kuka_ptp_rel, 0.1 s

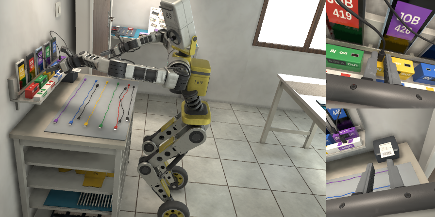R joints 113 70 -114 126 -149 54 80, 535 -271 218, 91 1 -42, 1 -100 0, 26. L joints 99 20 -106 69 -142 50 80, 732 119 213, 91 4 -42, 4 -100 0, 14. Torso joints 296. Base. Camera 124 1548 792, -1 -89 -45, -99 -5 13

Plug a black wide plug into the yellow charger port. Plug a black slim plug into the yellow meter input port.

L: GRIP(22.2)
